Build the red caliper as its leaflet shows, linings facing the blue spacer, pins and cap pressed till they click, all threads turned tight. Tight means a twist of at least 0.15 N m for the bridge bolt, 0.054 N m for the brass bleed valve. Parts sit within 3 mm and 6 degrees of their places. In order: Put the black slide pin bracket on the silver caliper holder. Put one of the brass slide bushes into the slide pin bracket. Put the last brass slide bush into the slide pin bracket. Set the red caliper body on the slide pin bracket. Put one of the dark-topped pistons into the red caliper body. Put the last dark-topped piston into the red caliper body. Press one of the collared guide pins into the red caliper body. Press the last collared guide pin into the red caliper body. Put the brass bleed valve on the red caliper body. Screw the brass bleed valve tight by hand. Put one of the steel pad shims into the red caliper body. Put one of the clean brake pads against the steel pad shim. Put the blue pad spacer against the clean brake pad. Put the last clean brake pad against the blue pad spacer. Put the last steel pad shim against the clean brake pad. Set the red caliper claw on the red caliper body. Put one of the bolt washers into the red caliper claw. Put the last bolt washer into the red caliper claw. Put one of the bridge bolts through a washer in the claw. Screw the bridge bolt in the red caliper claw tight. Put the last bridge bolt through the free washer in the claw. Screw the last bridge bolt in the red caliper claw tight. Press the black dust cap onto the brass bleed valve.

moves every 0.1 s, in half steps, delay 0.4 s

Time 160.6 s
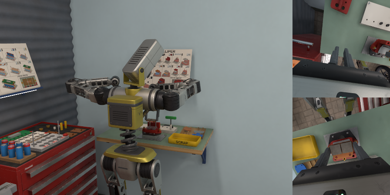C512 R506638711490597476408500539071e573577687 L448625733505599513593500463016e374577718

R500510500
R500510500
R500510500
R500510500
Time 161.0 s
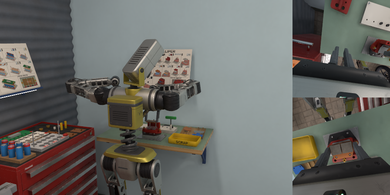C512 R506640711489596476408500539071e573578687 L448625733505599513593500463016e374577718

R500510500500498500500
R500510500
R500510500
R500510500
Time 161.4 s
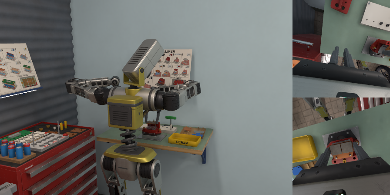C512 R506642711489596476408500539071e573579687 L448625733505599513593500463016e374577718

R500510500
R500510500
R500510500
R500510500
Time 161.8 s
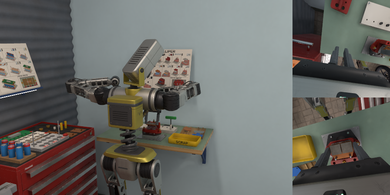C512 R506645711490596476408500538071e573580687 L448625733505599513593500463016e374577718

R500510500500498500500
R501510498
R501510498
R500508500
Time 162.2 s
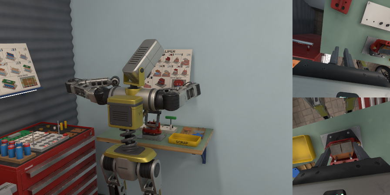C512 R507647711490596476408500538071e573581687 L448625733505599513593500463016e374577718

R500504500
hold
hold
R500500500
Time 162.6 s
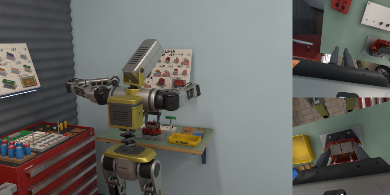C512 R507649710490596476407500538071e573583688 L448625733505599513593500463016e374577718

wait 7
R500500500500500500510
R500500500500500500505
hold
hold
R500498500
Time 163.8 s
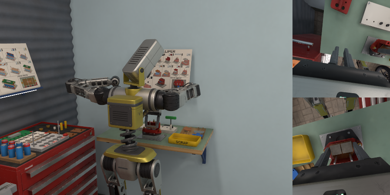C512 R507649710490596476407500538071e573583688 L448625733505599513593500463016e374577718

R500488500
R504476497
R517472489503498499500
R534476480503494499500
R560484473505492498500
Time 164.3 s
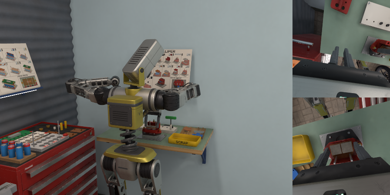C512 R507649710490596475407500538076e573582687 L448625733505599513593500463016e374577718

R582492472505494498500
R596504475504496497500
R599512481504498497504
R601518491505498498500
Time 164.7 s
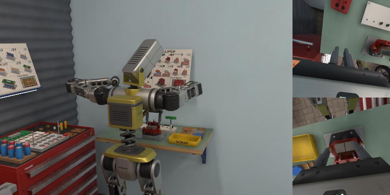C512 R512644707491597477406500535076e580579682 L448625733505599513593500463016e374577718

R601522498506500497500
R603524504506502497500
R603526508506502497500
R602526510509500496500
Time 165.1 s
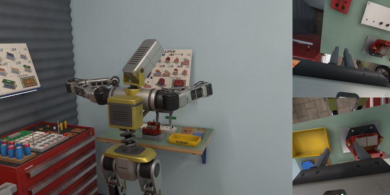C512 R529644703493598480406500533080e590579671 L448625733505599513593500463016e374577718

R600526513512500495500e522504446
R602526514512500495500e518502451
R601524516512498495500 Le500496500
R591524513512496495500
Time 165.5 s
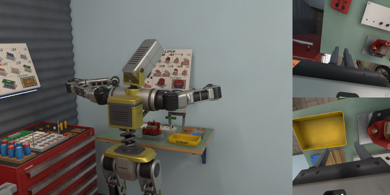C512 R554650704494599486406499533080e601582654 L448625733505599513593500463016e374577718

R578524508512496495500
R554524505509498496500
R531518506
R512510502503498499500
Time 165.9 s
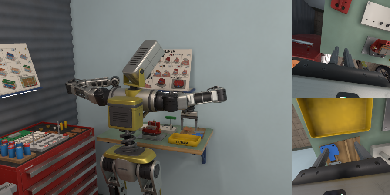C512 R572655706497600493405499533080e604582646 L448625733505599513593500463016e374578718

R504504502
hold
R500500500
hold
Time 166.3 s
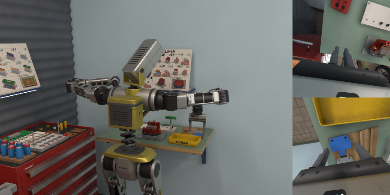C512 R585660708500600499405500531080e605584641 L448625733505599513593500463016e374577718

hold
R500510500
R498520499500502500500
R498526499
R500522500
R500516500
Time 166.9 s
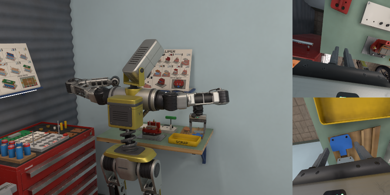C512 R585660708500600500405500530080e605584641 L448625733505599513593500463016e374577718

hold
hold
R500500500500500500460
R500500500500500500460
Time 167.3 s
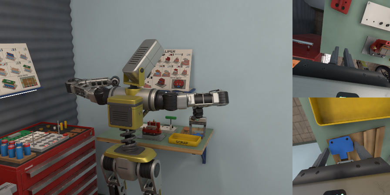C512 R585665707500600500405500531080e605586642 L448625733505599513593500463016e374577718

R500500500500500500490
R500500500500500500490
R500500500500500500490
hold
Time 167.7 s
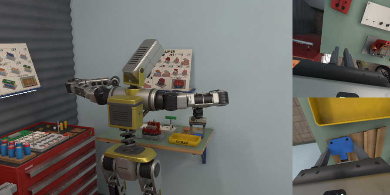C512 R585665708500600500405500531071e605586642 L448625733505599513593500463016e374577718

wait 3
R497486501500496500500
R491472500500488500500
R475466500498470499500
R459468500498452499500
R447470501497438501500
R443470501497430501500
R438472501496426500500
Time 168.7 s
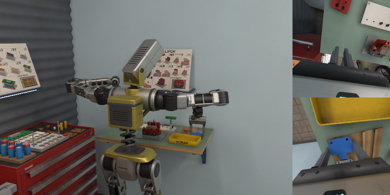C512 R584662707500600500403500525071e605585642 L448625733505599513593500463016e374577718

R438472501496424498500
R438472501496424498500
R438472501496426498500
R437472502498426499500e480480541
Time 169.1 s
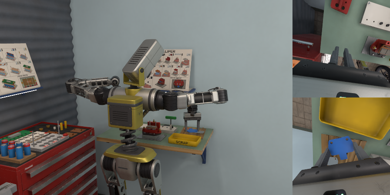C512 R574656708500600498401500485071e604583645 L448625733505599513593500463016e374577718

R437470502498426499500
R436472501498426499500
R435472503498426499500
R433474502498424499500
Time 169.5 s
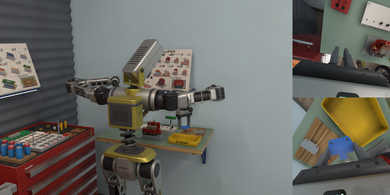C512 R559649708504600497429501430071e600579655 L448625733505599513593500463016e374577718

R432474504500424500500
R430474503500426500500e467482544
R429476505501426503500e466480541
R429480505500426504500
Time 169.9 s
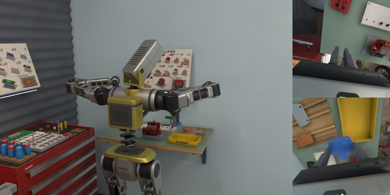C512 R545643708506600499477500403071e595576664 L448625733505599513593500463016e374577718

R429484505498426504500
R426486505498426504500
R426490505498426504500
R432498504495430504500
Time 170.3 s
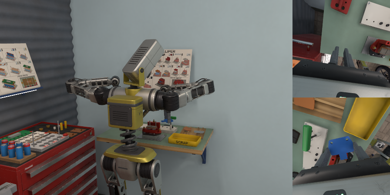C512 R530638709505600502532500405071e588573673 L448625733505599513593500463016e374577718

R441504504495438504500
R457512504496456503500
R473518504499474502500
R488512500500488500500
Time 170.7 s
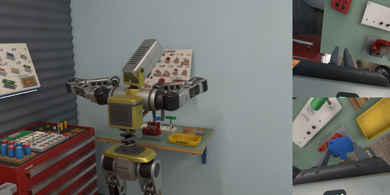C512 R515635710502600502577500436071e579574682 L448625733505599513593500463016e374577718

R497504501500496500500
hold
hold
hold
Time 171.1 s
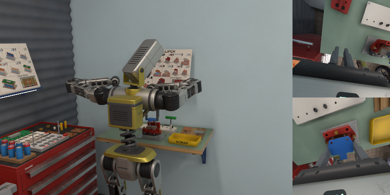C512 R507638711500600500591500459071e574576686 L448625733505599513593500463016e374577718

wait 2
R500502500
R500506500
R500510500
R498510499
R498508499
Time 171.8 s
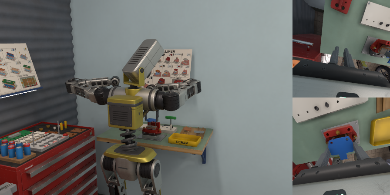C512 R507638711500600500592500461071e574576686 L448625733505599513593500463016e374577718

R500508500
R500508500
R500506500
R500508500
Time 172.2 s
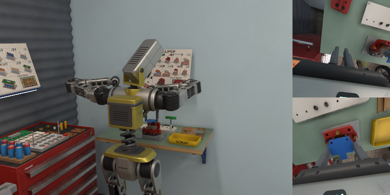C512 R507640711500600500592500461071e574577686 L448625733505599513593500463016e374577718

R500510500
R500510500
R500510500
R500510500
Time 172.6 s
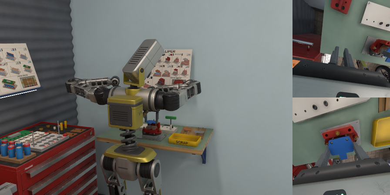C512 R507641711500600500592500461071e574578687 L448625733505599513593500463016e374577718

R501510498500498500500
R501510498
R500512500
R500512500
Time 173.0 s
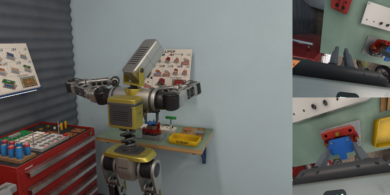C512 R507644711500600500592500461071e574579687 L448625733505599513593500463016e374577718

R500510500500498500500
R500510500
R501510498
R501508498
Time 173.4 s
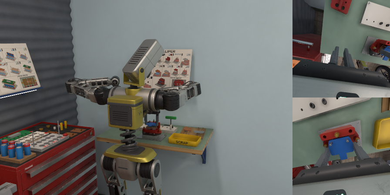C512 R507646711500600500592500461071e574581687 L448625733505599513593500463016e374577718

hold
hold
R500502500499500502510
R500502500499500502505
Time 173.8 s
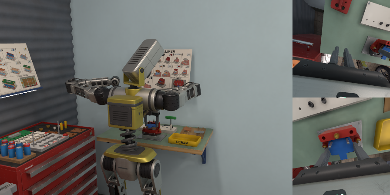C512 R507648711500600500593500462071e574582687 L448625733505599513593500463016e374577718

hold
hold
R500492500
R501478498
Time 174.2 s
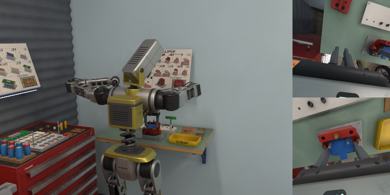C512 R507649711500600500593500462076e574582687 L448625733505599513593500463016e374577718

R512468491496504503500
R530468475487512507500
R553476461475526512500e557496454
R576486453468540517500
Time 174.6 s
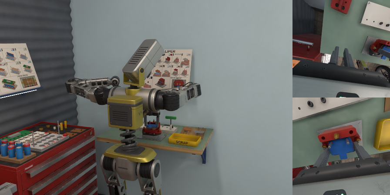C512 R507647711499600500593500462076e574581687 L448625733505599513593500463016e374577718

R591496458468552521504
R598506471471560523500
R599514495477566522500
R597520519485570519500
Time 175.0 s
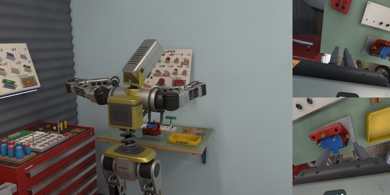C512 R517641703490598486584501446076e586580677 L448625733505599513593500463016e374577718

R593524542491570513500
R591526559495566509500e518510455
R583528573497562505500e507508479
R579528582499556502500e499508502
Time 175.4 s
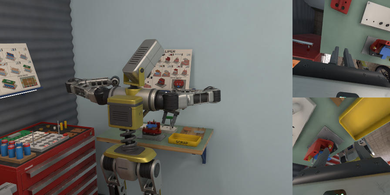C512 R535643701468592479555501417080e598585660 L448625733505599513593500463016e374577718

R572528589501550498500
R566528595502544496500
R561526593500536496500
R553524586500530496500
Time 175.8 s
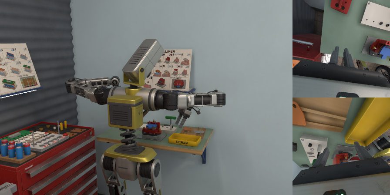C512 R556649716455589497506499400080e603589650 L448625732505599513593500463016e374577718

R539522571500520496500
R523518549502512496500
R512514527
R505506512
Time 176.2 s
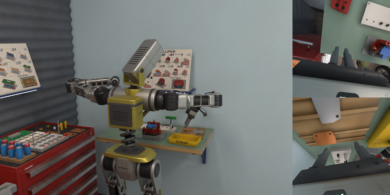C512 R569654733457590508480499402080e600592656 L448625733505599513593500463016e374577718

hold
hold
hold
hold
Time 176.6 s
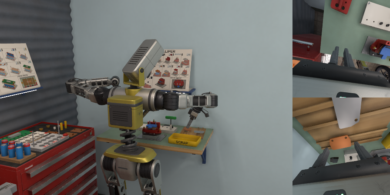C512 R574658741459590512472500404080e595594664 L448625733505599513593500463016e374577718

R495508502
R492516502500502500500
R491520504
R491516504
R492516502
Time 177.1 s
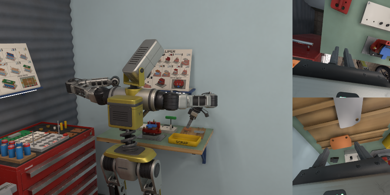C512 R573658742459591512472500404080e595594664 L448625733505599513593500463016e374577718

R493514501
R497510501
hold
hold
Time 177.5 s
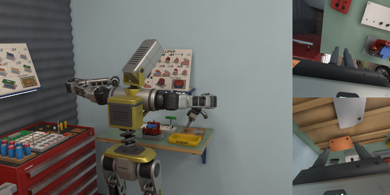C512 R572662743459591512471500404080e594596665 L448625733505599513593500463016e374577718

R500500500500500500460
R500500500500500500460
R500500500500500500460
R499500502500500500490
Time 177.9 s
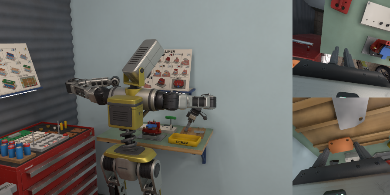C512 R571663743459591512471500404080e594597666 L448625733505599513593500463016e374577718

R499500502500500500490
R500500500500500500490
hold
hold
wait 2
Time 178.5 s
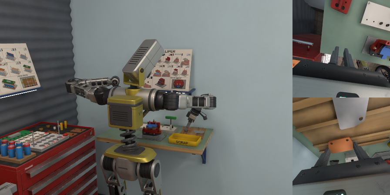C512 R571663743459591512471500404071e594597666 L448625733505599513593500463016e374577718

R499486497
R497474489500498500500
R489466469501494498500
R481468444499488497500
R471466423498480499500e530474448
R462464411498470499500e528474445
R450462409498460499500e521478452
R439460415500452500500e513478473
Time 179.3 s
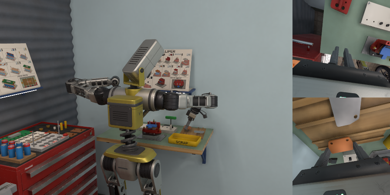C512 R570658738460591511474501403071e598593660 L448625733505599513593500463016e374577718

R428458427499444502500
R421454441497438501500
R411452458498434499500
R406454472500432500500
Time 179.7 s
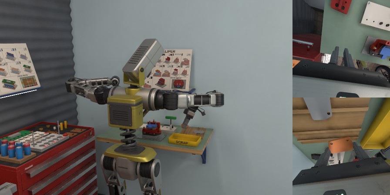C512 R562652722460592503493501400071e602589651 L448625733505599513593500463016e374576718

R403462486501434498500
R402466497503436495500
R401474505506438494500e431474592
R401482510507444495500
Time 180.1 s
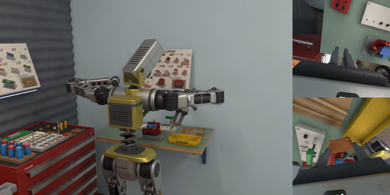C512 R543641709464592484542500409071e599585658 L448625733505599513593500463016e374577718

R408492514510454494500
R421500512510462494500
R445506509509474496500
R467510507508486498500
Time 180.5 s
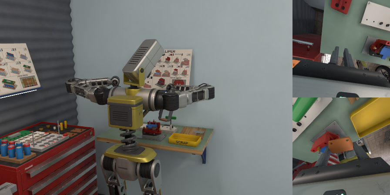C512 R523635708478593472578500438071e586580677 L448625733505599513593500463016e374577718

R485508503504494500500
hold
hold
R500500500
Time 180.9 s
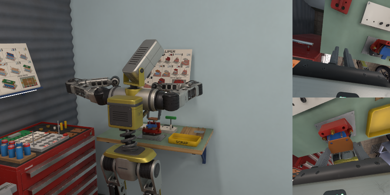C512 R508635711489596474591500459071e574579686 L448625733505599513593500463016e374577718

hold
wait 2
R500502500
R500506500498500499500
R500508500
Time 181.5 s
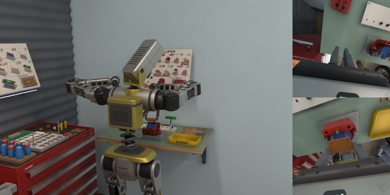C512 R507636711489596475592500460071e574580687 L448625733505599513593500463016e374577718

R500508500
R498506499
R498506499
R500508500
R500508500
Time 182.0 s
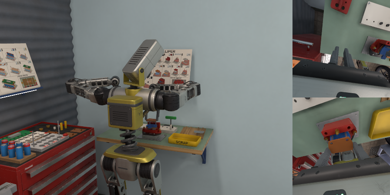C512 R507637711489596474592500460071e574580687 L448625733505599513593500463016e374577718

R500508500
R500508500
R500510500500498500500
R500510500
